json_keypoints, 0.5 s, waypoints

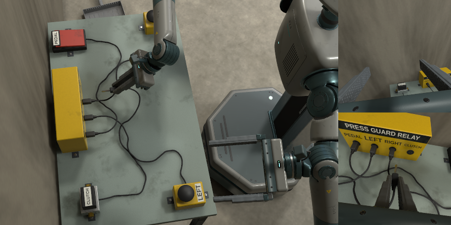R 719 16 86, 64 5 -77, 7 -100 0, 16. L 494 461 465, 98 -8 -19, -7 -100 7, 128. Base. Camera 718 761 1539, -11 -40 -91, -99 12 7
{"right": {"points": [641.8, 10.2, 177.8, 717.3, 33.5, 85.7, 719.8, -2.2, 85.7]}, "left": {"points": [376.5, 470.3, 488.0, 489.2, 387.3, 471.0, 498.9, 534.6, 459.9]}, "base": [0.0, 0.0, 0.000]}

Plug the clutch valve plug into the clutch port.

{"right": {"points": [694.3, -27.2, 154.1, 771.3, -14.0, 62.5, 772.2, -34.0, 62.5]}, "left": {"points": [376.5, 470.3, 488.0, 489.2, 387.4, 470.9, 498.8, 534.7, 459.9]}}
